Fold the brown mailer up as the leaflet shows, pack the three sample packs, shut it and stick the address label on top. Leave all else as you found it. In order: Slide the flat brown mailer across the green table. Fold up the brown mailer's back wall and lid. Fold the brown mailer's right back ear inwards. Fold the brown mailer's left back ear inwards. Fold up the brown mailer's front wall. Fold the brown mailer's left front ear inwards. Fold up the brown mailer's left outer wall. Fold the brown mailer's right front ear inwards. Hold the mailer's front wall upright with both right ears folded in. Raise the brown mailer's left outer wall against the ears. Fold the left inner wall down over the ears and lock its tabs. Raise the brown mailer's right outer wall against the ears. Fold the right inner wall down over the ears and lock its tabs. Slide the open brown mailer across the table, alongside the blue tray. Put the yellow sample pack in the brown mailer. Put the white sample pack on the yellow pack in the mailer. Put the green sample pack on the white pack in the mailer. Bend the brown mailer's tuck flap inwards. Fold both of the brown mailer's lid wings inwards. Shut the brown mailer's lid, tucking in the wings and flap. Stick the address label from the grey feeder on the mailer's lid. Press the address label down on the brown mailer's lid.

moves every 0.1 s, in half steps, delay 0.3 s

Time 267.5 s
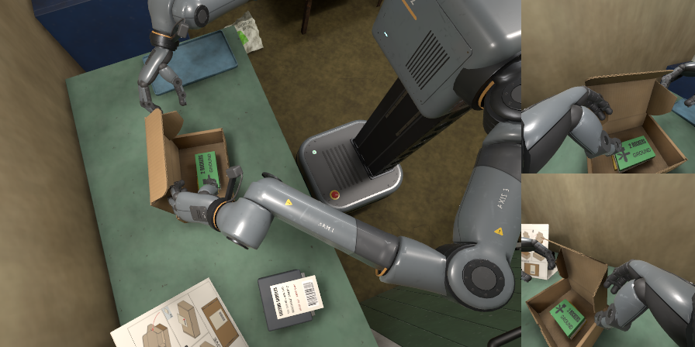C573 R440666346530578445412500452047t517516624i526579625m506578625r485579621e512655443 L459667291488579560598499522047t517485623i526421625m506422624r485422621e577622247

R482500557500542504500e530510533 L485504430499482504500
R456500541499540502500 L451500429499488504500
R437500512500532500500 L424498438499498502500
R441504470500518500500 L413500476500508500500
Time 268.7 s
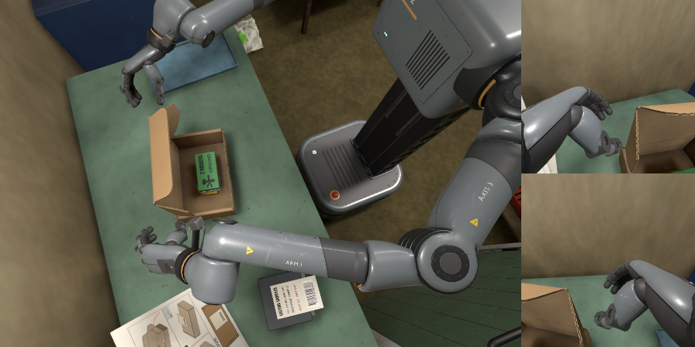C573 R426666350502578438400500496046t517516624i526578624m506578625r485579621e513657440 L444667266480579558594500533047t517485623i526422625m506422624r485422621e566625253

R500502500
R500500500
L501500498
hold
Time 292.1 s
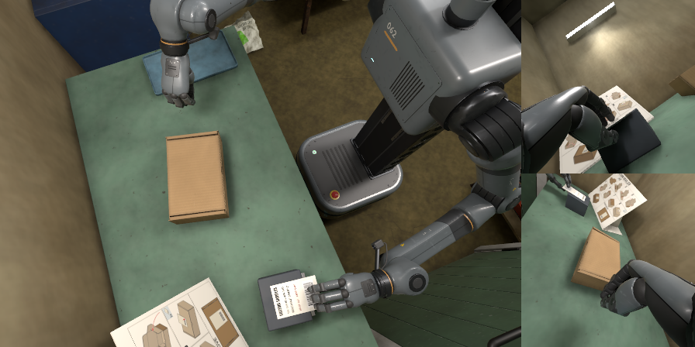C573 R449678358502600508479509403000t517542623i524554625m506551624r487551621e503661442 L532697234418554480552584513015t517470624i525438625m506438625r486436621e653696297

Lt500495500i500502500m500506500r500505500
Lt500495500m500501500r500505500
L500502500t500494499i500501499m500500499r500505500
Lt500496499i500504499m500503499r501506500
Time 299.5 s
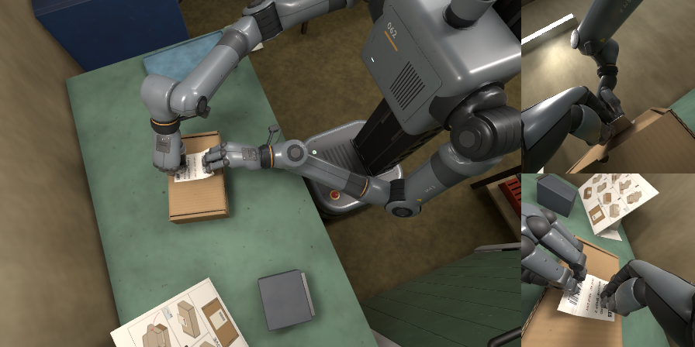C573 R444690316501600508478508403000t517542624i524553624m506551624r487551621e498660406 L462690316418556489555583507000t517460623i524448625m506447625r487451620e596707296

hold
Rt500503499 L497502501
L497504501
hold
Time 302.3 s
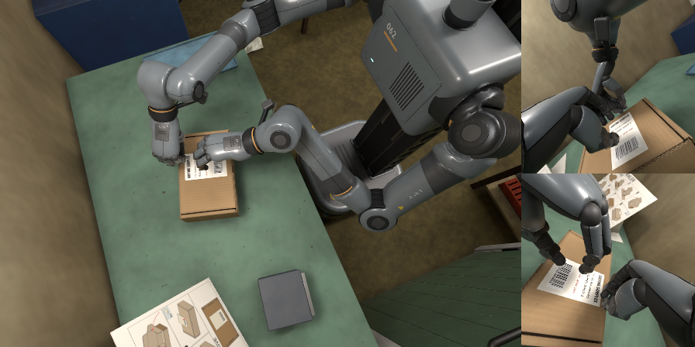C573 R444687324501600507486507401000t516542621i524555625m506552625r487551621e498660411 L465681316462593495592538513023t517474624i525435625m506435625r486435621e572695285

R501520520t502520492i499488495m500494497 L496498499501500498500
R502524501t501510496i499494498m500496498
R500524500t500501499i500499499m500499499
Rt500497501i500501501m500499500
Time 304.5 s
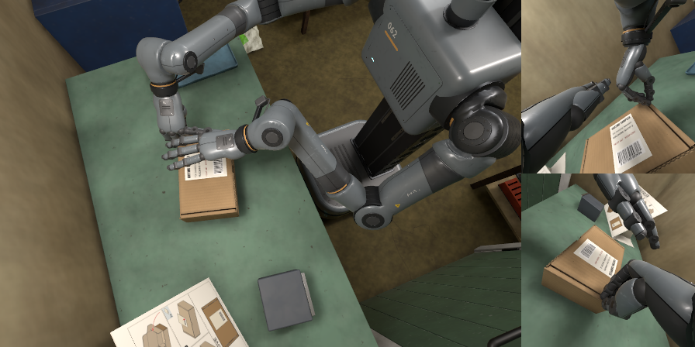C573 R444690339499600504502504400000t515542622i524552624m506551625r487551621e499663424 L463679316467594495593533513029t561399575i533358597m506348603r479360602e568692286

L517586494501514492500t498499500
R499516504 L510562497500508494500t499499500i500500501
L502542501
R499518504 L500532500i500500501
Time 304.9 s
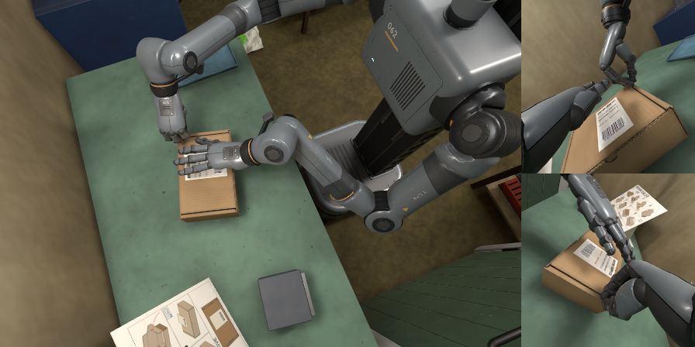C573 R444690339499600504502504400000t515541622i524552624m506551625r487551621e499664424 L468696315472596499596528503029t560398574i533358596m506347602r479359601e577697284

L506522500i500500499
L519516501t499500500i500499498m500499499r500498497
L527512502i500500499
Ri500500501 L532512502i500501500m500500499r500499498
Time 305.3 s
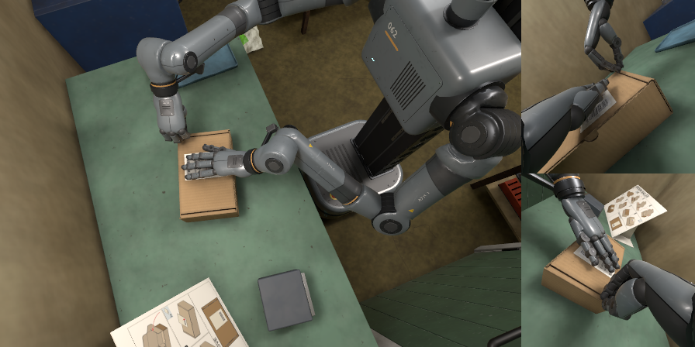C573 R444690339499600504502504400000t515541622i524552624m506551625r487551621e499664424 L469706315474597500597526499029t559397574i533357597m506347601r478358600e582699283

L532510502i500500499m500501501r500499498
L533510504i500501500m500501500r500499498
Ri500501500 L533508504i500499498m500503503r500499497
L533508504i500499498r500499497
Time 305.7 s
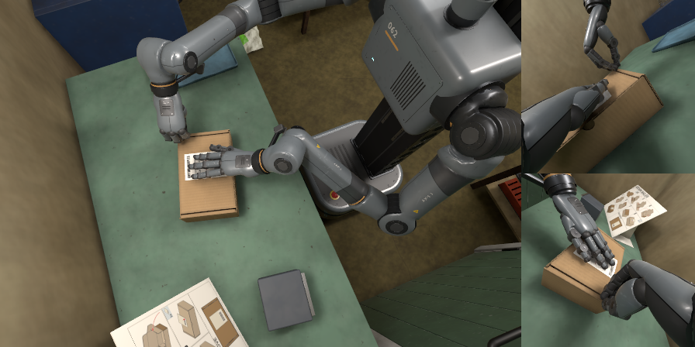C573 R444690339499600504502504400000t515541622i524552624m506551625r487551621e499664424 L475707315473596500596527499029t558397574i533357597m506345599r478356597e587700283

L531510504i500499497r500499497e525502491
L531510504i500499497r500499496
L531508504i500499497r500498495
L533508502i500499497m500503503r500497494
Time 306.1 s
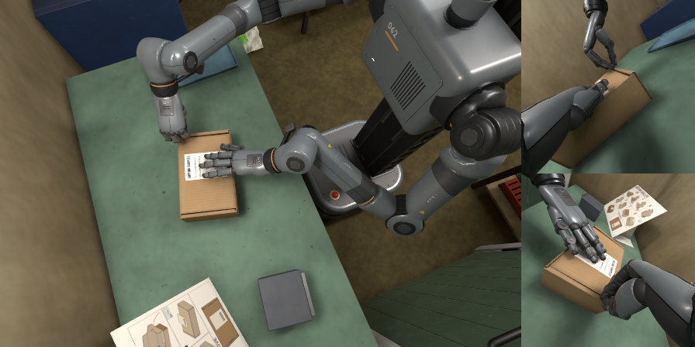C573 R444690339499600504502504400000t515541622i524551624m506551625r487551621e499664424 L482707316473596500596527499029t558397574i533358597m506346600r478356597e593702283

L533508502i500499497r500500501
L533508504i500498495m500503504r500500502
L525506503i500497494r500502504
Li500497494r500502503
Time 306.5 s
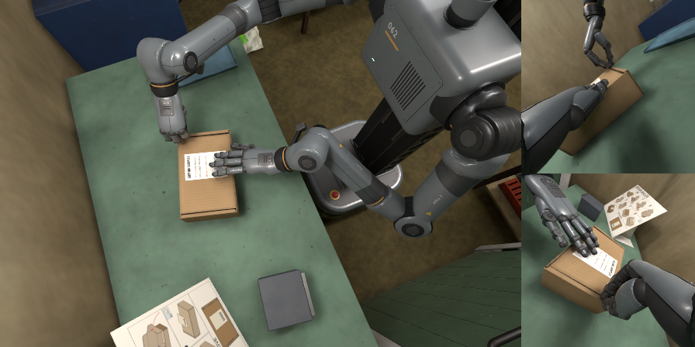C573 R444690339499600504502504400000t515541622i524551624m506551625r487551621e499664424 L489708317473596500596527499029t558397574i533357597m506346599r478354593e599703282

Ri500500501 Li500501500m500504506
Ri500500501 L498506499i500502503m500505506r500501501
Ri500501500 Li500502504
Ri500501500 L496496500500500494500i500502504m500506506
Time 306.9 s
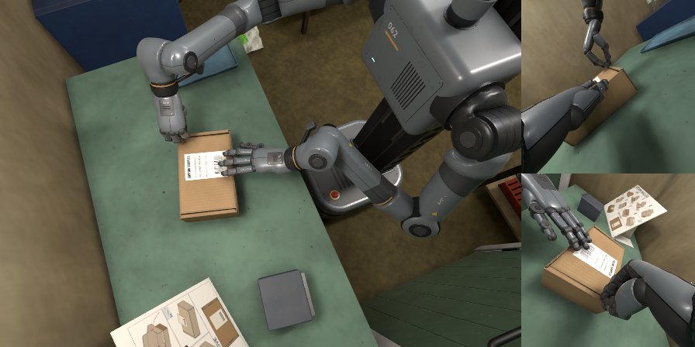C573 R444690339499600504502504400000t515541622i524551624m506551625r487551621e499664424 L494708318474597500597526499031t558397574i534354591m506345599r478354595e604703282

L494474500501500492500r500502502
L471466497500500489500m500505506
L436474494500500489500m500501502r500501501
L407484489499500491500m500498497
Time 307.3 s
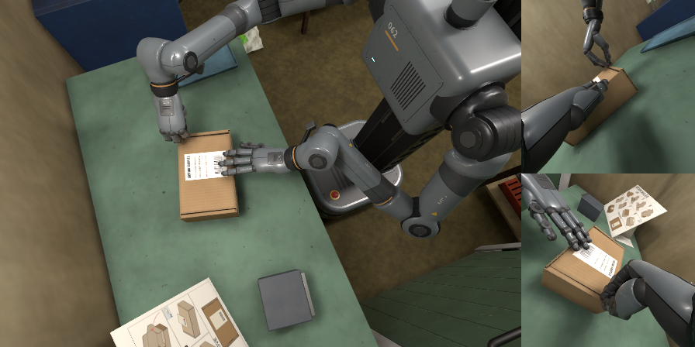C573 R444690339499600504502504400000t515541622i524551624m506551625r487551621e499664424 L494707318475597500597525499030t558397574i533356595m506346600r478355596e603703281

L399490488498500493500m500497496
L418500489500500496500
L455516495501500498500
L482528497
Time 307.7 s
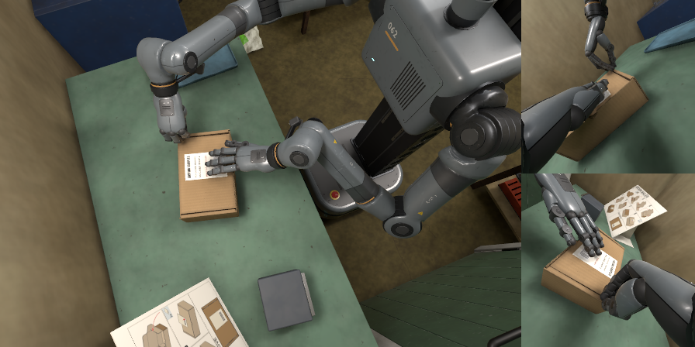C573 R444690339499600504502504400000t515541622i524551624m506551625r487551621e499664424 L483702317481598500598519499027t558397574i533358596m506350605r478356598e587700282

L492532499
L504528501
L520524504
L531518504m500502503r500501502
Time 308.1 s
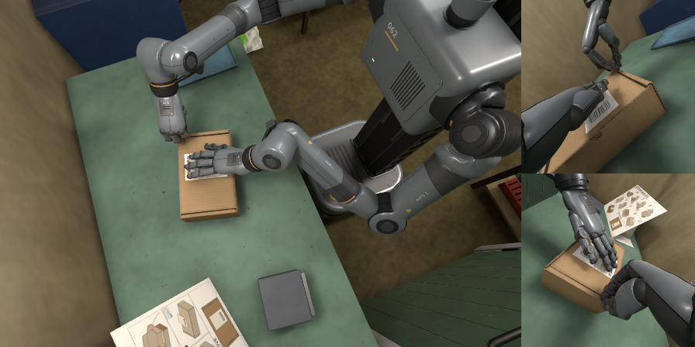C573 R444690339499600504502504400000t515541622i524551624m506551625r487551621e499664424 L472704315484599500599516499028t558397574i533358596m506347600r478356597e579697283

L537516504r500502503
Rt500502500m500499500 L540516503i500503503m500504505
L540514503i500503504m500505507r500504505
L537516504m500506507
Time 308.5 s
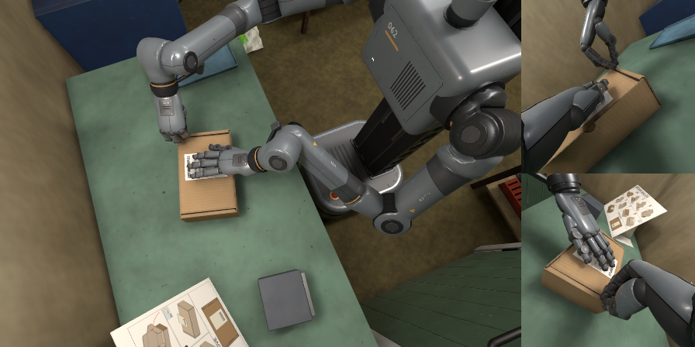C573 R444690339499600504502504400000t515541622i524551624m506551625r487551621e499664424 L475706316481598500598519499031t558397574i534355594m506343596r478353594e583699283

L537516504m500508509r501504505
L539516505i499504505m500508510r501505505
L539516505m500508509
L539518505m500508510
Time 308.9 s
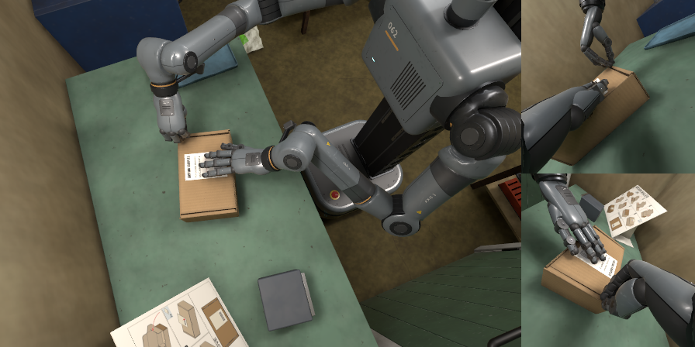C573 R444690339499600504502504400000t515541623i524551624m506551625r487551621e499664424 L483706317480598500598520499031t558397574i534355594m506343596r478353594e590701283

L540518503m500509510
L532518502m500509510e523500492
L516518502m500510510r501504504
Lm500510510r501504505
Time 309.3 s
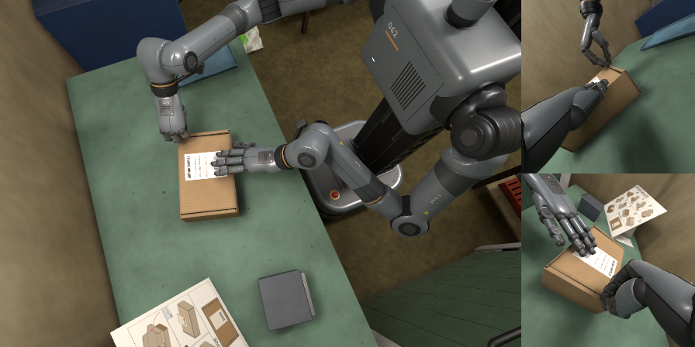C573 R444690339499600504502504400000t515541623i524551624m506551625r487551621e499664424 L491707318480598499598520499030t558397574i533356596m506344598r478355596e597703282

hold
Lm500510511r501505505
R499510504t500499499i500503500m500503500r500503500 L503506499r501504505
R499496504t499488501i501514502m500511501r499508500 L503484499m500510511
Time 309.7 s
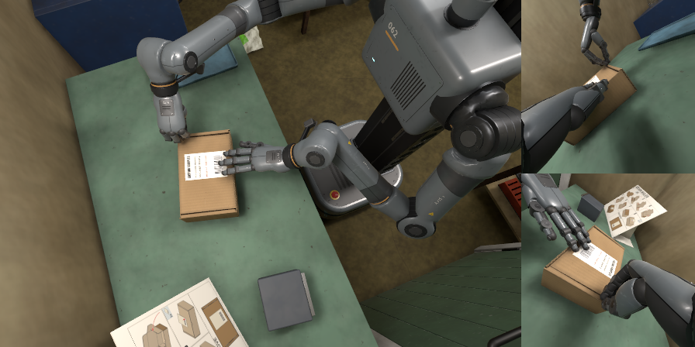C573 R444690339499600504502504400000t515541623i524551624m506551625r487551621e499664424 L495707318479598499598521499030t558397574i533357596m506345598r478355596e600703281

R499482502t499475501i502522501m500520501r498526501 L503464499m500511511r501504504
R500468500t500473501i502523501m500522501r498521500 L502452501i500500499r500501501
R509462514500506500500t501482500i502516499m500514499r498519499e499486523 L495450474500500504500i500499498m500502502r500497497
R525462540498514499500m500511499 L487462430500498522500i500498498m500494494r500496496
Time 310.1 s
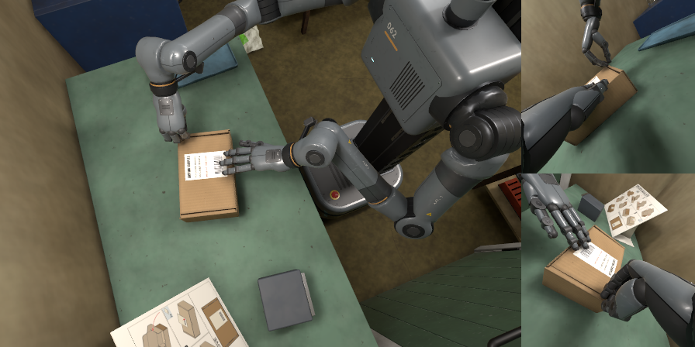C573 R444690340500600505502505400007t514535623i525559625m506557625r487557621e499663424 L495704318482598499598518499026t558397574i533359599m506350605r478358600e599702281

R537462560497520501500 L481474396500496532500m500492492
R541462566497522501500t501500500r500501500 L479476384501496537500m500493493
R542462564496522499500i500501500 L474474385500496539500
R540462563496522499500 L470474385500496539500
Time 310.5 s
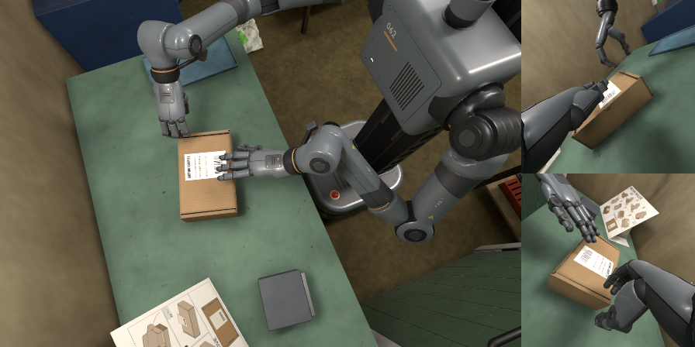C573 R447682345500600504496504400049t515513624i526579625m506577625r484580621e499661429 L493695309473596500596527500026t558397574i533357597m506352607r478356598e598701279

R539462565496524499500t501501500 L468474384500496539500
R539464565498524499500 L466474384500496539500
R532472549498518499500 L474478408499496530500
R515486523 L488490454499496514500
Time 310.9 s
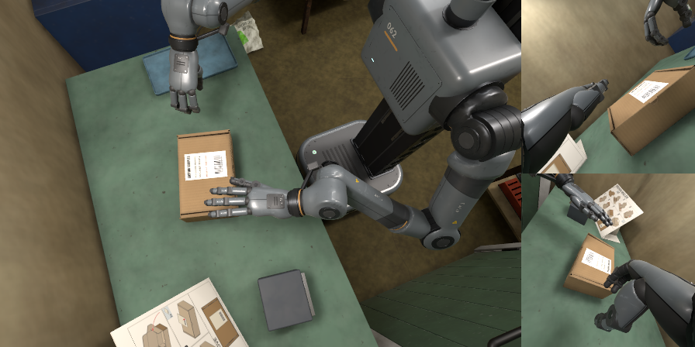C573 R455673359499600501479501402051t516513624i527580625m506580625r484580621e506663446 L486689284448585499585552502028t558397574i533357597m506347601r478356597e611699274

hold
R497500501
hold
hold
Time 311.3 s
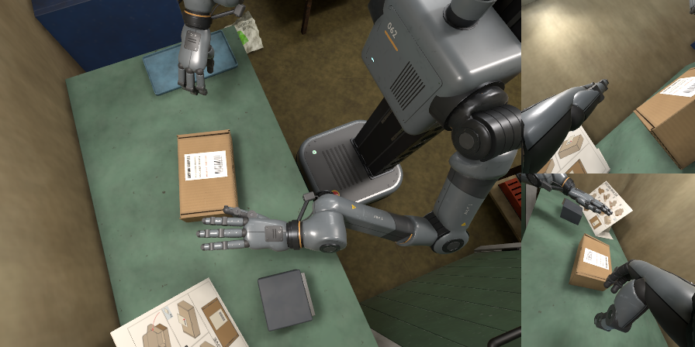C573 R461669367499600500469499405050t516513624i527580625m506580625r484580621e512662456 L481684268434575497575566503028t558397574i533357597m506347601r478356597e614697271

hold
R500500500 L501500503
hold
L502500501
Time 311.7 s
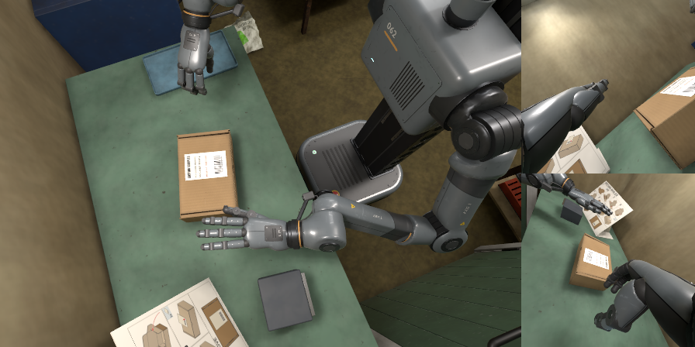C573 R461669367499600500469500405050t516513624i527580625m506580625r484580621e511662456 L481685268434575497575566503028t558397574i533357597m506347601r478356597e613698272

hold
hold
hold
hold
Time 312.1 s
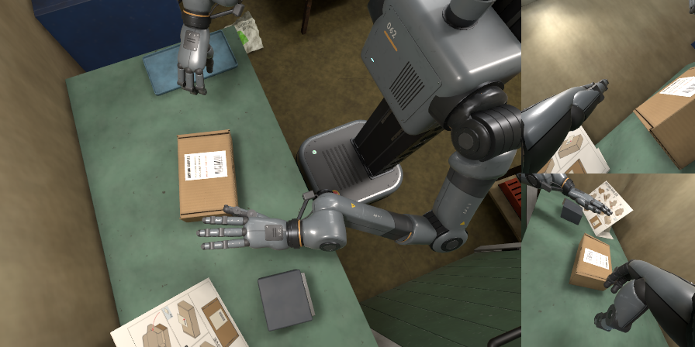C573 R461669367500600500469500405050t516513624i527580625m506580625r484580621e511662456 L482685269434575497575566503028t558397574i533357597m506347601r478356597e614698272

hold
hold
hold
hold
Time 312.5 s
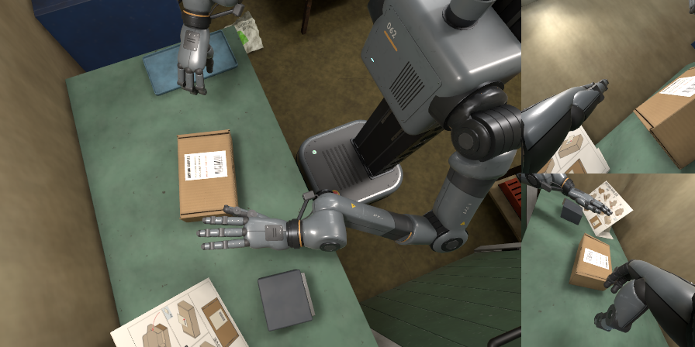C573 R461669367500600500469500405050t516513624i527580625m506580625r484580621e511662456 L482685269434575497575566503028t558397574i533357597m506347601r478356597e614698272

hold
hold
hold
hold
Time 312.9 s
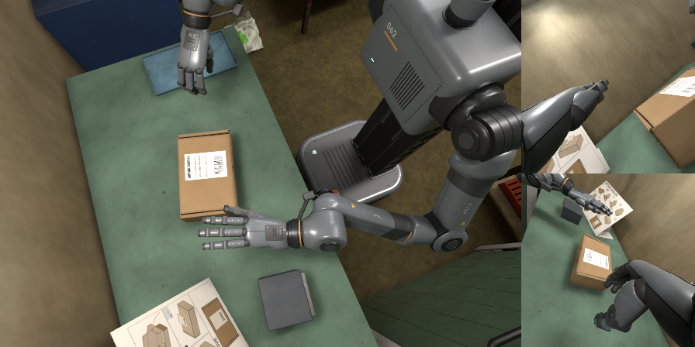C573 R461669367499600500469500405050t516513624i527580625m506580625r484580621e511662456 L482685269434575497575566503028t558397574i533357597m506347601r478356597e614698272

done
